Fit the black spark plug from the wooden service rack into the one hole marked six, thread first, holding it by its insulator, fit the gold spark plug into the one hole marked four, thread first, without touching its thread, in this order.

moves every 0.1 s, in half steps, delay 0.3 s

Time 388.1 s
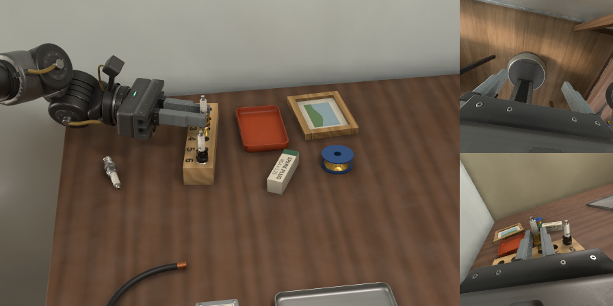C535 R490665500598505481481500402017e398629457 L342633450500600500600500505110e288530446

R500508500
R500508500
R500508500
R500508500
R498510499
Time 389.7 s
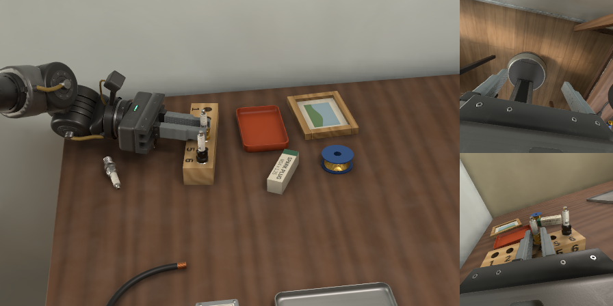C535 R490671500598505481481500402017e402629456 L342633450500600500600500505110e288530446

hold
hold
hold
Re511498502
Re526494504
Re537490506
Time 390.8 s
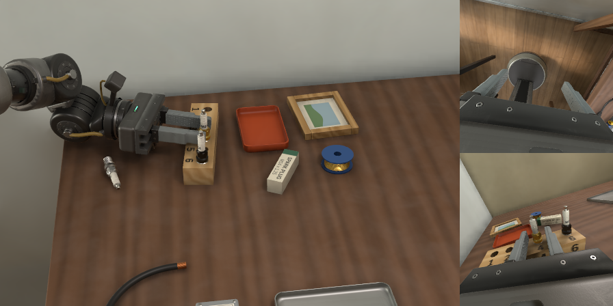C535 R490672500598505482482500402034e411627457 L342633450500600500600500505110e288530446

R494484500e473500503
R487468502e432506504
R482452503e424508502
R477440496e422516495
R474438488e424530484
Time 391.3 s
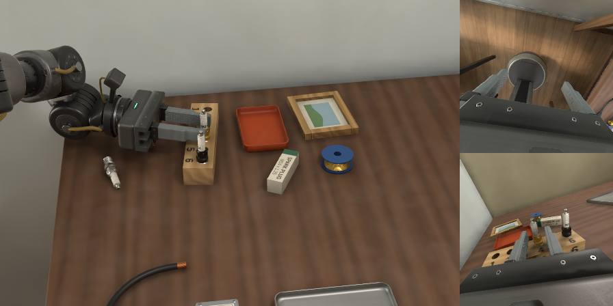C535 R489669500598505482482500402034e410625458 L342633450500600500600500505110e288530446

R465440470498502499500e418554463
R460444452
R452448437501500498500
R448450425
R451454422
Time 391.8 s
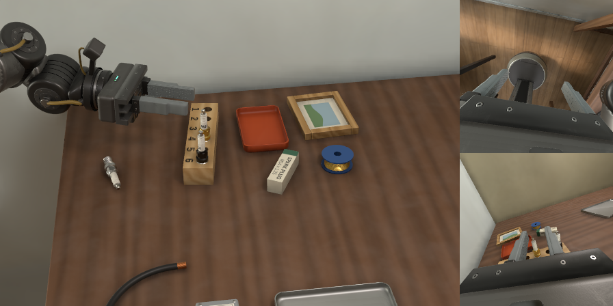C535 R481654495598505481481499402034e390636452 L342633450500600500600500505110e288530446

R458460429
R470470447e479532457
R481480464e501526472
R493490481e509514487
hold
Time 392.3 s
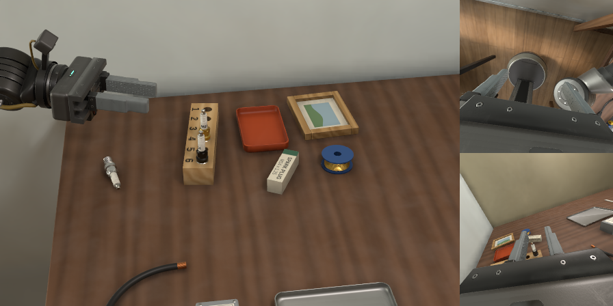C535 R469643478598506482482501402034e375649436 L342633450500600500600500506110e288530446

hold
hold
hold
hold
hold
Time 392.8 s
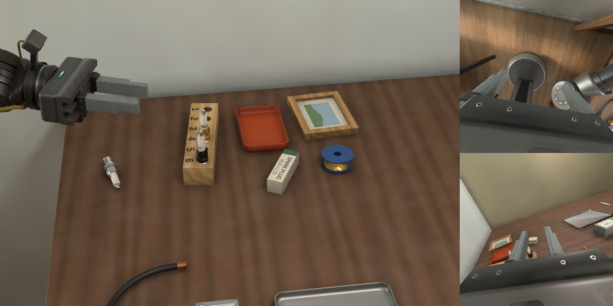C535 R468642476598505481481500402034e377651434 L342633450500600500600500505110e288530446

hold
hold
hold
hold
hold
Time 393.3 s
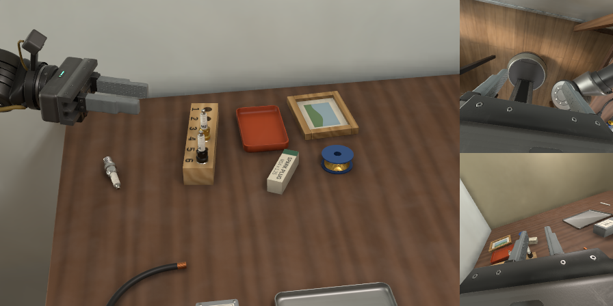C535 R469642476598505481481500402034e377651434 L342633450500600500600500505110e288530446

hold
hold
hold
hold
hold
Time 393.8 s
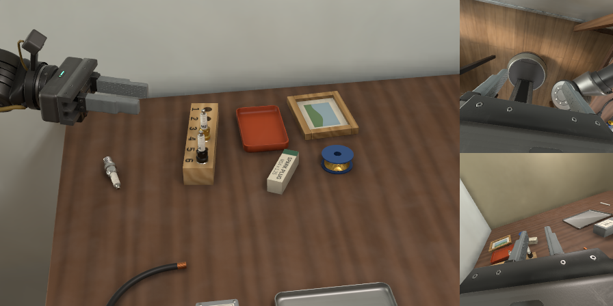C535 R469642476598505481481500402034e377651434 L342633450500600500600500505110e288530446

done
